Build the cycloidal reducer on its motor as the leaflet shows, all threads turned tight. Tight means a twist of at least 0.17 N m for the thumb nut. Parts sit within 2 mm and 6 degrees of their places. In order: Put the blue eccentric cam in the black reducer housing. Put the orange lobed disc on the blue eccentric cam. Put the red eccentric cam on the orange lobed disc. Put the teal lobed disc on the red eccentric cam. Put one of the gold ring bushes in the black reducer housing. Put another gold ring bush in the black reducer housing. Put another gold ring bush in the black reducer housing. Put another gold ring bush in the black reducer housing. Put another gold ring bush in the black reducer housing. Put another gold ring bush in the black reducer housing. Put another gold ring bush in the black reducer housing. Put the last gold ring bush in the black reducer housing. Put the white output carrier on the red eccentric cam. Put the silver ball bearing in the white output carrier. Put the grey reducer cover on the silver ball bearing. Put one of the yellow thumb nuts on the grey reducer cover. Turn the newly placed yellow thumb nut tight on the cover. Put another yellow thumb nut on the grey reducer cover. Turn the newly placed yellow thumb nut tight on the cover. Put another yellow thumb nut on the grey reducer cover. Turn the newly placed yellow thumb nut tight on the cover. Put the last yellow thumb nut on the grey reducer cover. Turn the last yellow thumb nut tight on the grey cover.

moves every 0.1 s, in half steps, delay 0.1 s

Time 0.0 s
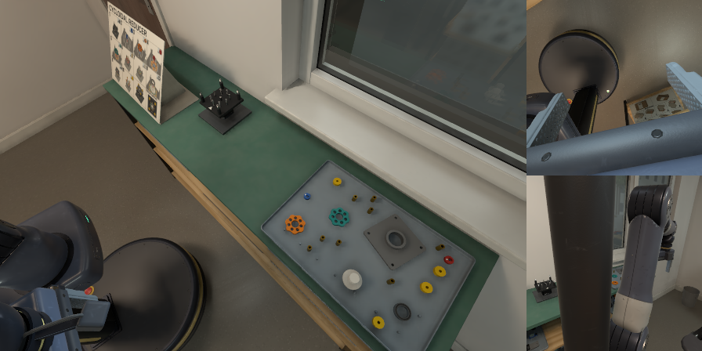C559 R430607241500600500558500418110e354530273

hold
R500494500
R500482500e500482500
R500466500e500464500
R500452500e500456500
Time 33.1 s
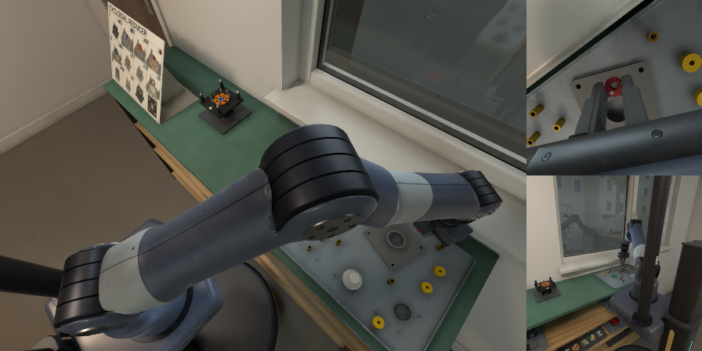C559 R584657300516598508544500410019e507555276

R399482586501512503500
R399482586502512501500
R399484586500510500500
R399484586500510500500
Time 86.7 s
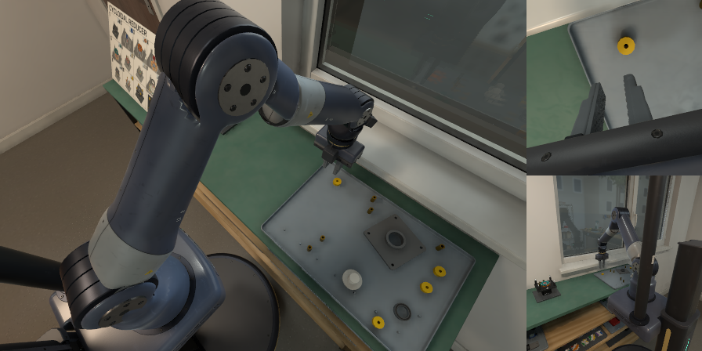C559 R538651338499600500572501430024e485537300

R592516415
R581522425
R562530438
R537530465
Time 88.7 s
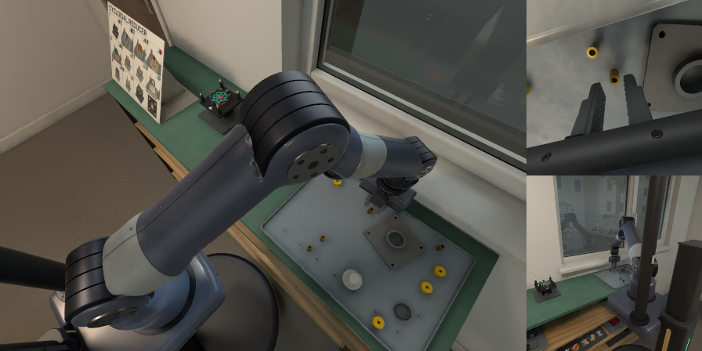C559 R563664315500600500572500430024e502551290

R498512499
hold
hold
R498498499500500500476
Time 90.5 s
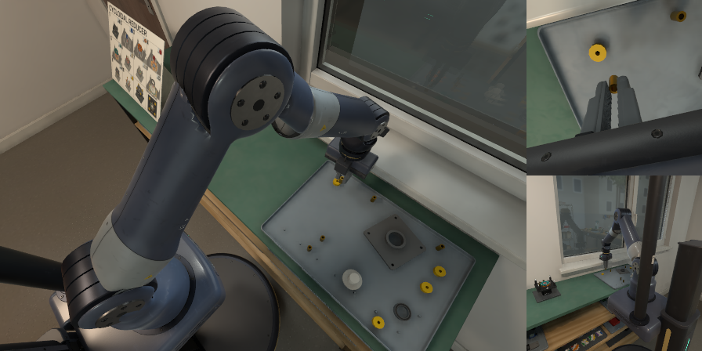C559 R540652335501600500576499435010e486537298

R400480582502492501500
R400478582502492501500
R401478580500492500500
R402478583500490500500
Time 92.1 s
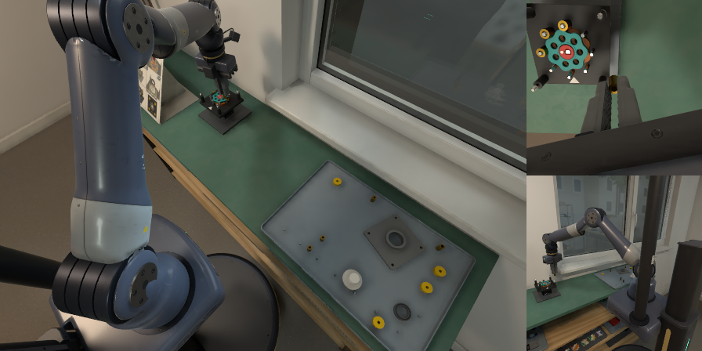C559 R453635408501600500590499456010e442542331

R435508552
R462516530
R486518510
R497516501
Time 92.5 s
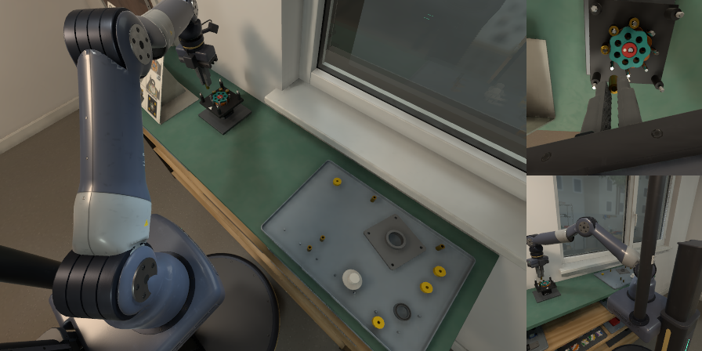C559 R439636420501600499591499459010e435552339

R501512498
hold
hold
R499498497
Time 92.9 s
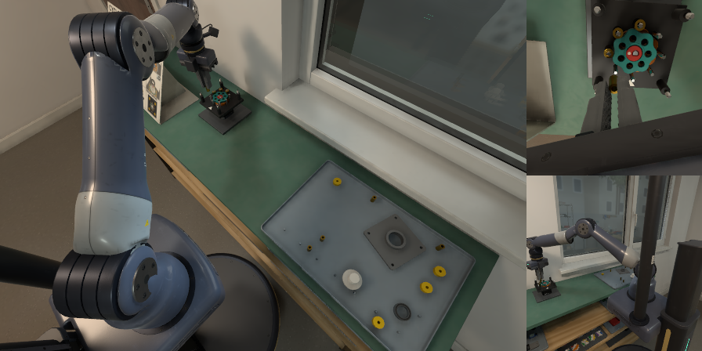C559 R439639420501600500591499459010e435554340

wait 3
R501496496
R503496495
hold
hold
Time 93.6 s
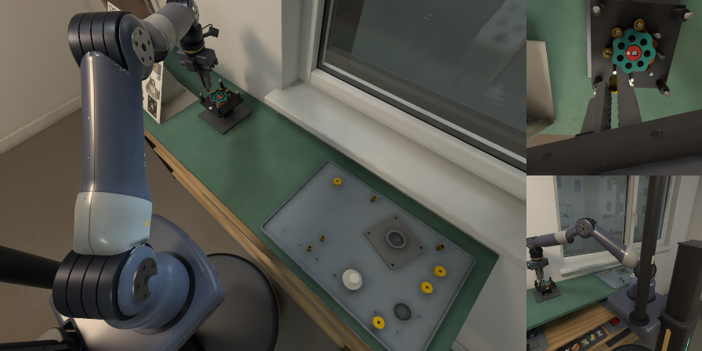C559 R439639420501600500591499459010e435553339

hold
R499510497
R499522497
R501524496
R501520498
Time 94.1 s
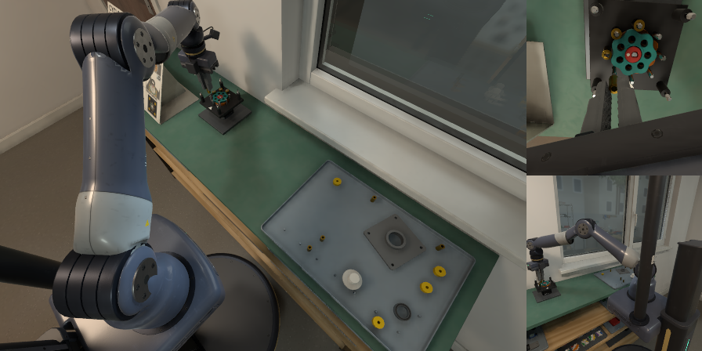C559 R439641420501600500591499459010e435554340

R501518498
R499520497
R499518497
R499518497
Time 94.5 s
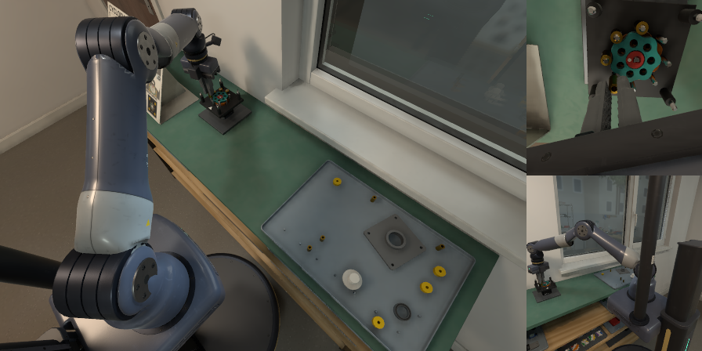C559 R439646420501600500591499459010e435556341

R499516497
R499512497
hold
R501500498
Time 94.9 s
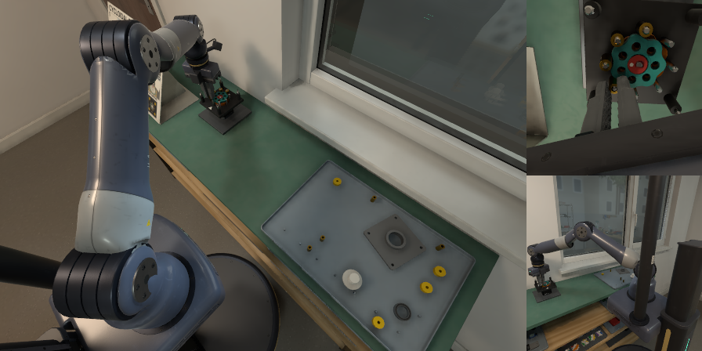C559 R439650420501600500591499459010e435558342

hold
hold
R499498497502500501510
R499498497502500501506
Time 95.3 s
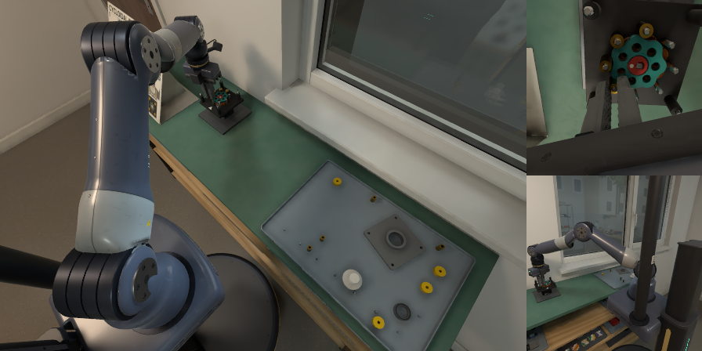C559 R439650420501600500591499459010e435558342

hold
hold
R501494496
R501478496
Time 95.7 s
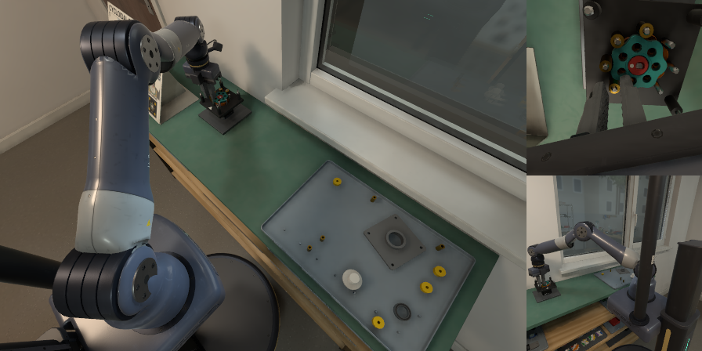C559 R439650420500600500591500459016e435558342

R505462489500500500508
R527456460
R550462428
R567478403
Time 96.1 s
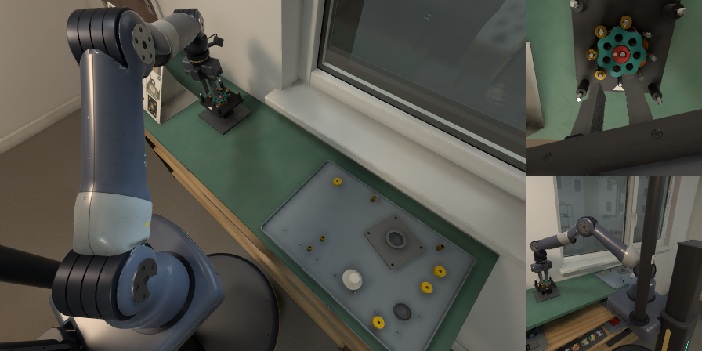C559 R443643415500600500591500459024e437551338

R572496392
R576508390
R576510390
R575512391
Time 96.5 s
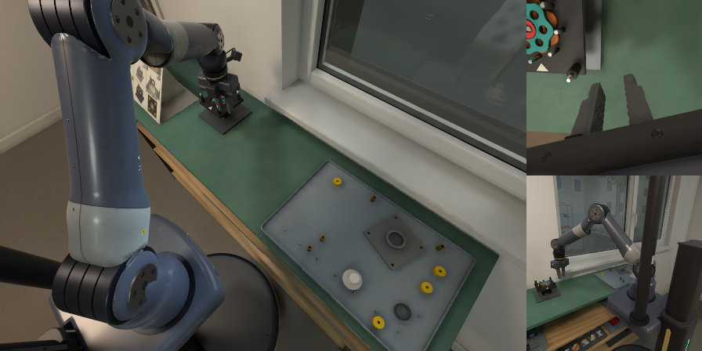C559 R459643392500600501591500459024e444536325

R575512391
R575510391
R574510389
R574512389
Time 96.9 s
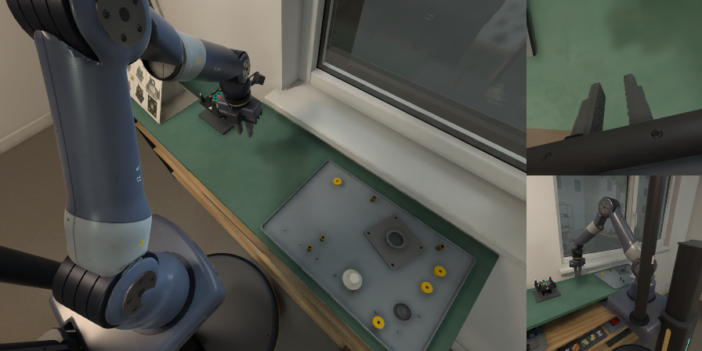C559 R476645368500600501591501459024e452528313

R575512391
R577512392
R575510391
R575512391
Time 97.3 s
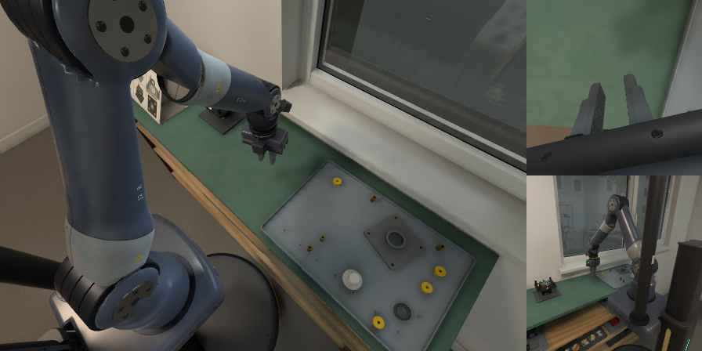C559 R492648345500600501591501459024e460524302

R577512392
R578512391
R576512390
R577514392498498499500
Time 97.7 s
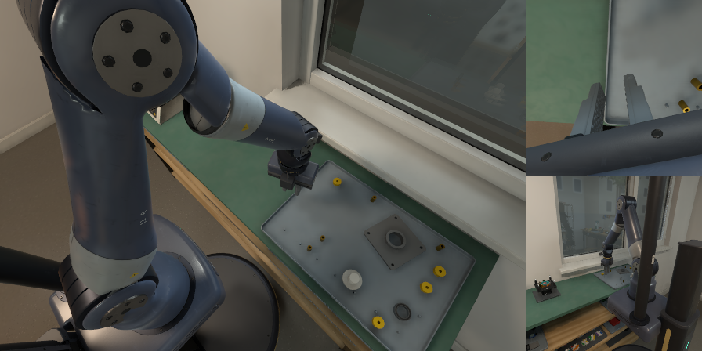C559 R509651321500600501591501459024e469523292

R575516394
R566524407
R554530425
R533530455
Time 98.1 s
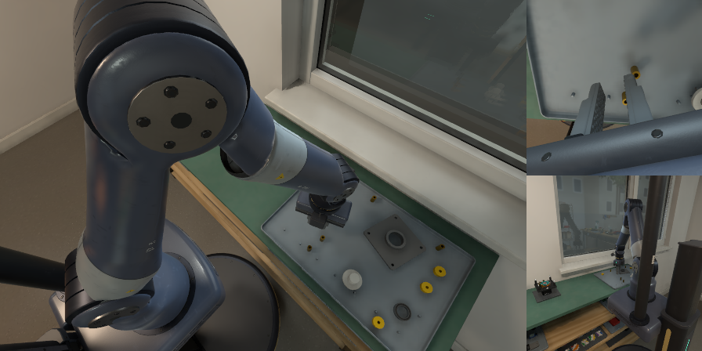C559 R524656300500600501591501459024e480525282

R515526481
R503514495
R501504498
hold
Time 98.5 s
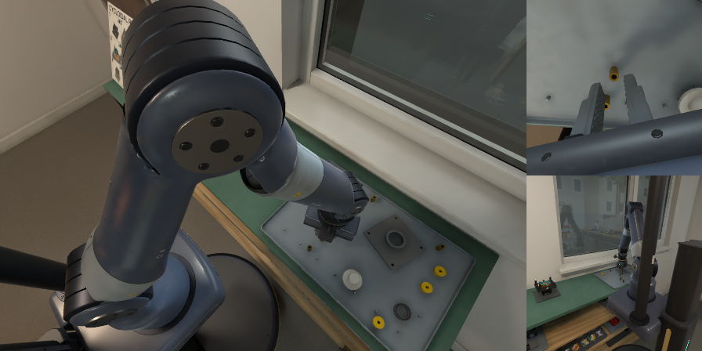C559 R527660296500600500591500460024e485529280

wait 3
R499500502
hold
R499500502
hold
hold
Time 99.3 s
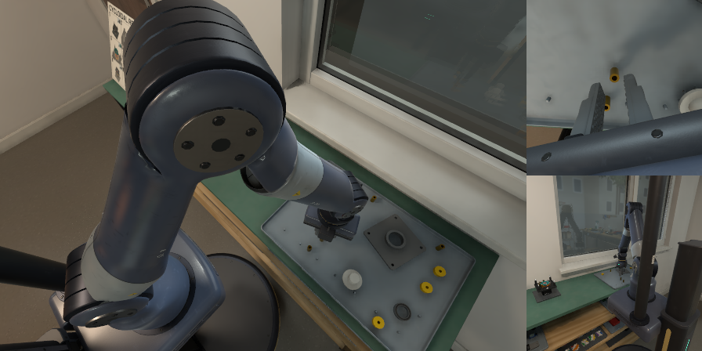C559 R527661296500600500591500459024e485529280

hold
R498518499
R499534497
R499534497
R500524500
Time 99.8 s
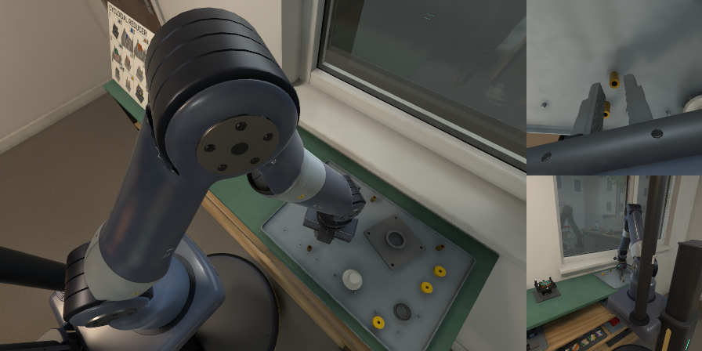C559 R527665296500600500591500460024e488531281

R500512500
hold
R498498499
R498498499500500500476
hold
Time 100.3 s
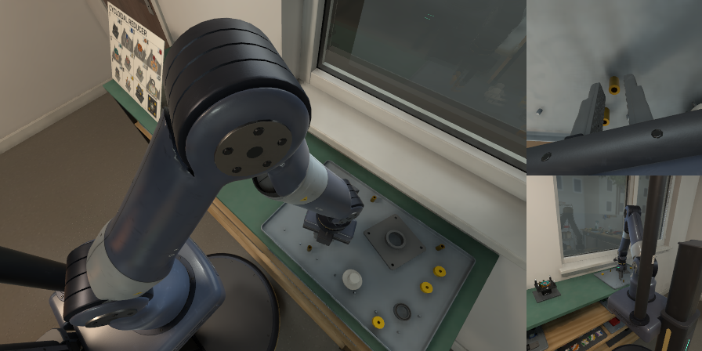C559 R527668296500600500591500459024e490533282

hold
hold
hold
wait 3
R497478501
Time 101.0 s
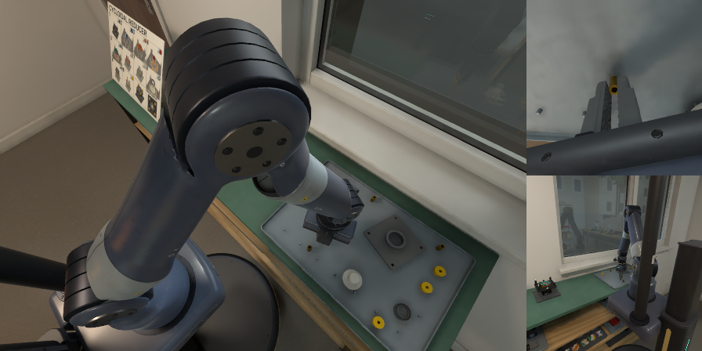C559 R527668296500600500591500459010e490533282

R492456509
R472442537500496500500
R452442566500492500500
R434452588500486500500
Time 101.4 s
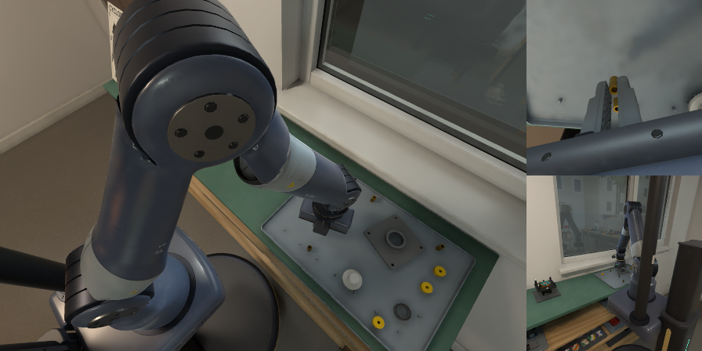C559 R523658302500600500592500461010e484528282

R427466598500480500500
R425474601502478501500
R424476603502478501500
R427478603502480501500
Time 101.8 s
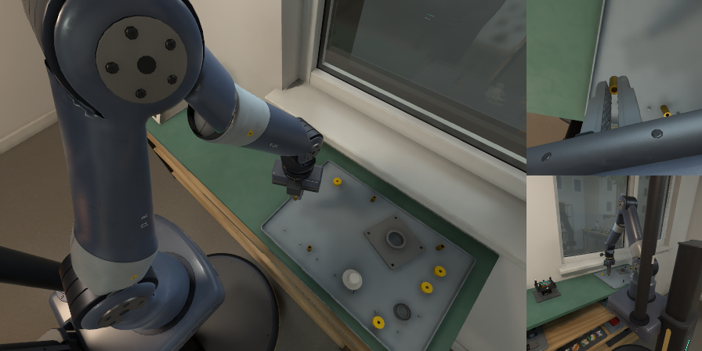C559 R507651323501600500597499475010e470523291

R426478604502480501500
R426478604501478503500
R426478604500478500500
R426478604502478501500
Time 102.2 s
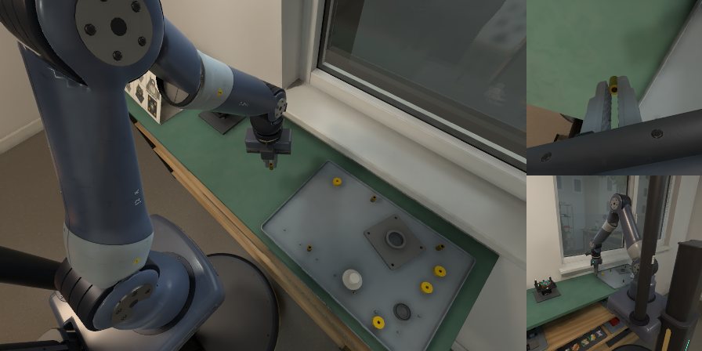C559 R491646346500600500600500490010e460522300

R426476604502478501500
R426476604502480501500
R426478604502480501500
R426478604502478501500
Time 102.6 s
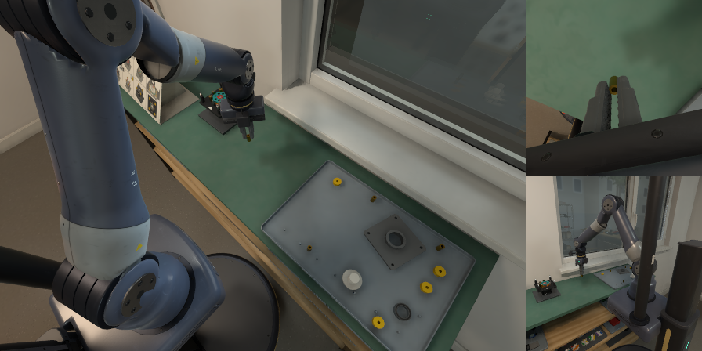C559 R474641369501600500600500506010e452525309

R427478603500478500500
R426476604500480500500
R428478601502480501500
R426480600502480501500
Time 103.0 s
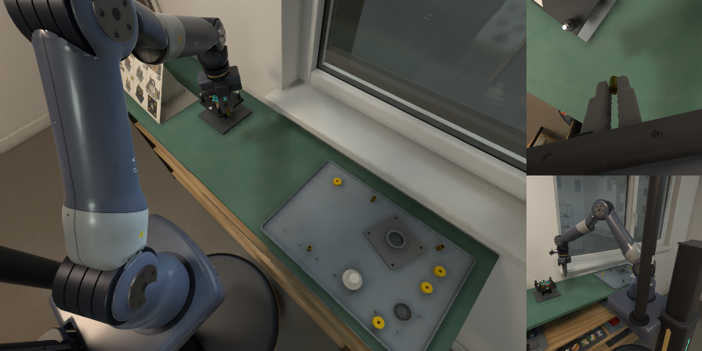C559 R458636392501600499598499522010e444531320

R427484598502480501500
R442498581502486501500
R455510561
R476516535
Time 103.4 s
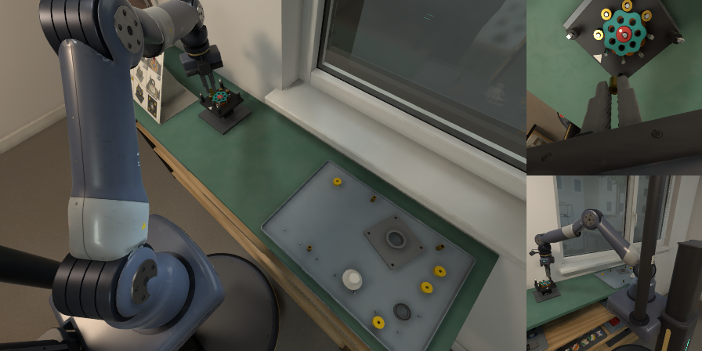C559 R444635411500600499594500534010e438542332

R489516512
R500514500
R501510498
hold
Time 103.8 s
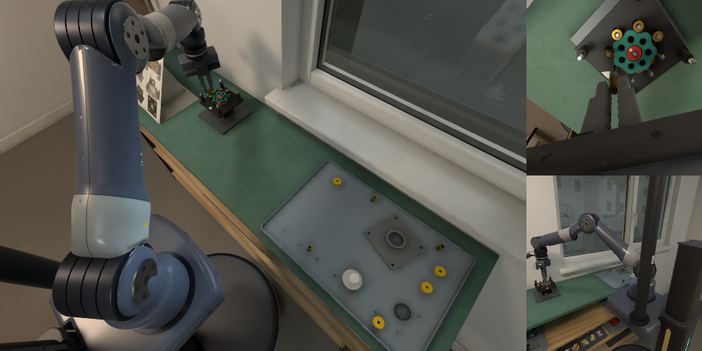C559 R442639415500600500594500534010e436548336

R499500497
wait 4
R501498496
R502498494
hold
